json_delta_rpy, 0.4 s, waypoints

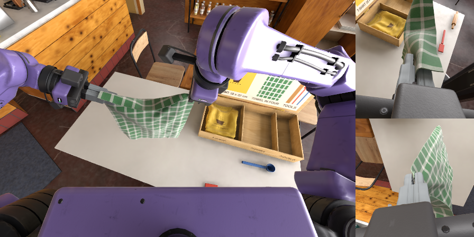R 367 -47 476, 36 11 -93, -92 18 -34, 3. L 370 195 455, 0 -85 -52, -100 0 0, 6. Base. Head 0 60. Camera 116 0 779, 50 0 -87, 0 -100 0

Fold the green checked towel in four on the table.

{"right": {"position": {"x": -0.3, "y": 0.4, "z": -41.8}, "rotation": {"roll": -0.9, "pitch": 0.5, "yaw": -4.1}, "grip": 0.05}, "left": {"position": {"x": 0.6, "y": 1.8, "z": -56.7}, "rotation": {"roll": 0.2, "pitch": 0.0, "yaw": 0.0}, "grip": 0.00}, "head": {"pan": 0.0, "tilt": -0.2}}
